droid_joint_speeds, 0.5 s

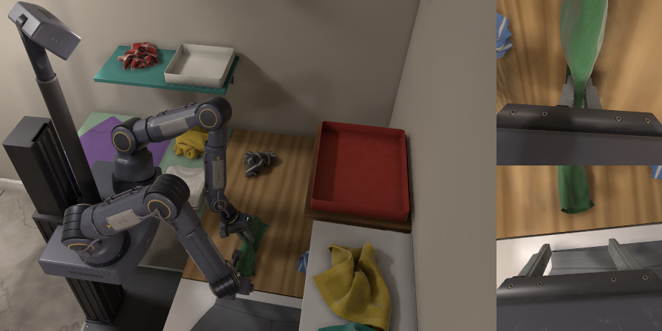R joints -11 57 -32 97 -124 -46 39, 487 -154 839, 3 50 -87, 100 -5 0, 91. L joints -12 68 -1 111 -140 33 53, 489 77 773, 50 -3 -87, -87 5 -50, 13. Torso joints 568. Base. Camera 681 -927 2154, -13 70 -70, 99 16 -2

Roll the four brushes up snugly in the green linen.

[0.00, 0.00, 0.00, 0.00, 0.00, 0.00, 0.00, 0.18, 0.07, 0.04, 0.07, 0.07, -0.19, 0.24, 0.12, 0.75, 0.000, 0.000, 0.000, 0.000]
